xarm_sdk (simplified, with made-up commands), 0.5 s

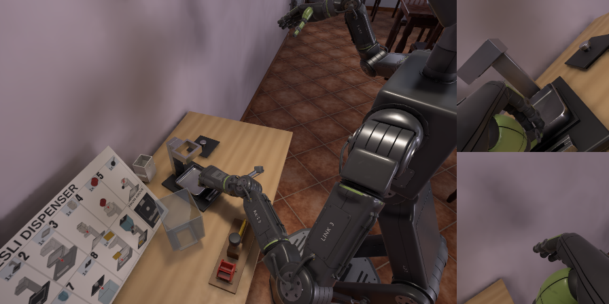R 528 -232 434, 43 65 -63, 86 -51 6, 96, tips 15 -12 123, 21 106 124, 4 106 125, -13 107 122, -28 104 102. L 473 298 44, 46 6 -89, -89 1 -46, 0, tips 15 -42 123, 23 -51 124, 5 -49 124, -10 -43 56, -22 -42 51. Base. Camera 21 689 762, 48 -54 -69, -75 -66 -1
right.set_servo_cartesian([528.2, -232.0, 434.3, 174.7, -50.6, 63.3])
right.set_gripper_position(850)
right.move_thumb(14.9, -12.0, 123.1)
right.move_index(21.1, 105.6, 124.2)
right.move_middle(3.9, 106.3, 125.3)
right.move_ring(-12.5, 106.7, 121.6)
right.move_little(-28.2, 104.3, 102.2)
left.set_servo_cartesian([472.6, 298.1, 44.0, -152.7, 3.3, -88.9])
left.set_gripper_position(0)
left.move_thumb(15.3, -42.1, 122.6)
left.move_index(23.0, -51.3, 124.4)
left.move_middle(5.4, -48.9, 124.0)
left.move_ring(-10.0, -43.0, 55.8)
left.move_little(-22.2, -42.0, 51.1)
base.move(0.0, 0.0, 0.0)

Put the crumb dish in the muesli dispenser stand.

right.set_servo_cartesian([527.9, -231.9, 434.5, 174.7, -50.7, 63.3])
left.set_servo_cartesian([472.1, 298.9, 36.4, -152.7, 3.0, -88.8])
left.move_thumb(15.4, -44.0, 122.6)
left.move_index(23.3, -49.3, 123.9)
left.move_middle(6.4, -47.8, 124.0)
left.move_ring(-9.9, -41.7, 59.3)
left.move_little(-21.2, -41.0, 53.1)
